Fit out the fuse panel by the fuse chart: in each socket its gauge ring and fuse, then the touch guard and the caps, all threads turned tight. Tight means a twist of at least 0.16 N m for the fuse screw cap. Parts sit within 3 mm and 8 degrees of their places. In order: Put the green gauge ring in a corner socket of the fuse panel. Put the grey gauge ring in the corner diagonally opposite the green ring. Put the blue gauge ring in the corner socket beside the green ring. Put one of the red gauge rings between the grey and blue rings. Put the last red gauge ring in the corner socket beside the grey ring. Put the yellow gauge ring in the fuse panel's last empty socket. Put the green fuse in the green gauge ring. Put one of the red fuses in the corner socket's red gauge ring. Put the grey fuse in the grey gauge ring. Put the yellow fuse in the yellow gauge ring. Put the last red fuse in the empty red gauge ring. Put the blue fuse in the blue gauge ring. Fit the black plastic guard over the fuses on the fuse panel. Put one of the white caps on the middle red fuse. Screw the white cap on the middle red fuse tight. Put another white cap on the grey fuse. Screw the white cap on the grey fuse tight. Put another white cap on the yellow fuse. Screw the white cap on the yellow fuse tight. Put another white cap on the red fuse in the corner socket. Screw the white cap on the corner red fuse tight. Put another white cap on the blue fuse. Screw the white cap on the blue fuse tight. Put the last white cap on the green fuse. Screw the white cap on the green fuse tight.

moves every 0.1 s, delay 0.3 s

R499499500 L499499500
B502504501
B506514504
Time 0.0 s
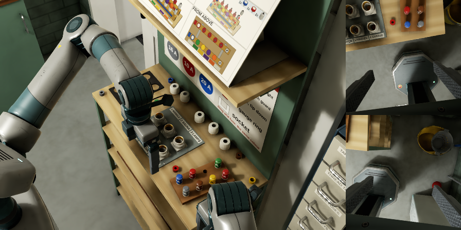C550 R521738338500600500551500414128e524684254 L473744414500600500552500414128e429689486

R498499502 L498500502 B512528508
B517541512
B520550515
B522554516
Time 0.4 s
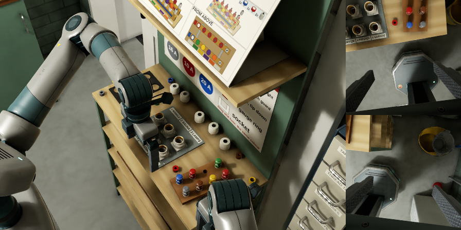C550 R521738341500600501552501415128e524684257 L472743418500600501552501415128e428689488

B522553515
B519548514
B516539512
B511528509
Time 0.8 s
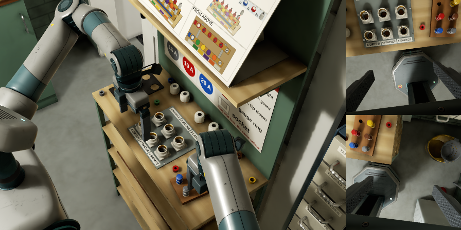C550 R516737376500600500556500417128e524684292 L464744450500600499556500417128e415689518

B506514504
hold
hold
hold
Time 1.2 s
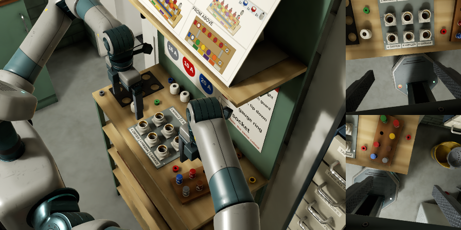C550 R513737392500600499558500419128e523684307 L458744465500600499559499419128e409689530

hold
hold
hold
hold
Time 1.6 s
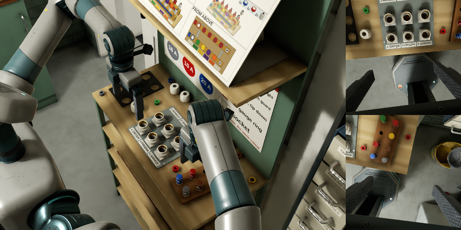C550 R514738390500600500558500419128e523684308 L459743463500600500558500419128e409689531

hold
hold
hold
hold
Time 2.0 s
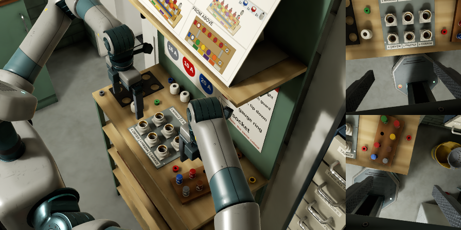C550 R513738392500600500558500419128e523684308 L459744464500600500559500419128e409689531

hold
R499502499
R499509497
R499518494e506517497
R498528492e508525495
R497536489499501500500e510532492
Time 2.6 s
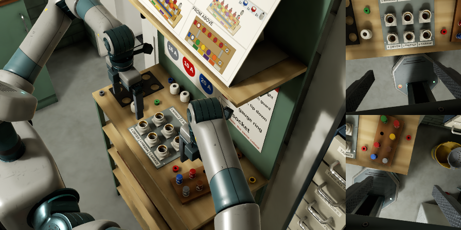C550 R513738391500600500558500419128e523684308 L459744464500600500559500419128e409689531

R496542486e509536489
R494545483500502500500e507539486
R492546482e505541483
R491545481500502500500e502538482
